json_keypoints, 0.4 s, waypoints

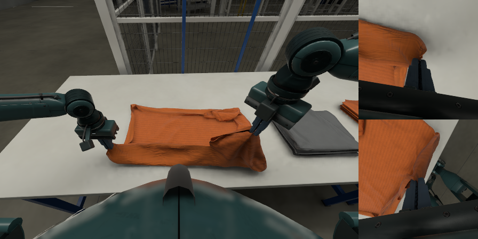R 344 -214 1035, 1 1 -100, -79 -61 -1, 2. L 384 263 887, -1 1 -100, 1 100 1, 3. Base. Head 0 48. Camera 108 0 1340, 67 0 -74, 0 -100 0
{"right": {"points": [342.5, -215.2, 1155.1, 352.4, -207.2, 1035.3, 334.8, -220.8, 1035.0]}, "left": {"points": [384.6, 262.6, 1007.0, 384.0, 274.6, 887.1, 383.8, 251.9, 886.9]}, "base": [0.0, 0.0, 0.000], "head": [-0.002, 0.839]}

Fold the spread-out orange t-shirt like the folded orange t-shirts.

{"right": {"points": [350.9, -216.0, 1154.0, 360.1, -208.8, 1034.1, 344.1, -220.8, 1033.8]}, "left": {"points": [386.6, 265.0, 1006.0, 385.9, 275.7, 886.1, 385.8, 255.7, 885.9]}, "head": [-0.003, 0.839]}
